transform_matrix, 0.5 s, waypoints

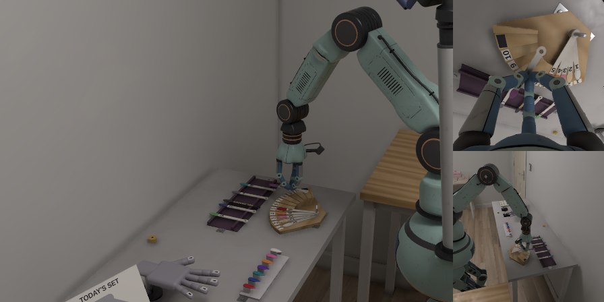R 448 -132 859, 0 2 -100, -5 100 2, 1, tips 0 -10 147, 6 5 147, -6 5 147. Base. Camera -230 1511 1753, 44 -80 -40, -88 -47 -3
matrix: -0.999 -0.048 0.002 0.448 -0.048 0.999 0.018 -0.132 -0.003 0.018 -1.000 0.859; gripper: 0.001; thumb: 0.000 -0.010 0.147; index: 0.006 0.005 0.147; middle: -0.006 0.005 0.147
base: 0.000 0.000 0.000

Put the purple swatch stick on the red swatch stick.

matrix: -0.999 -0.047 -0.009 0.395 -0.047 0.999 0.016 -0.088 0.008 0.017 -1.000 0.852; gripper: 0.000; thumb: 0.000 -0.002 0.143; index: -0.001 -0.001 0.142; middle: 0.003 -0.001 0.142
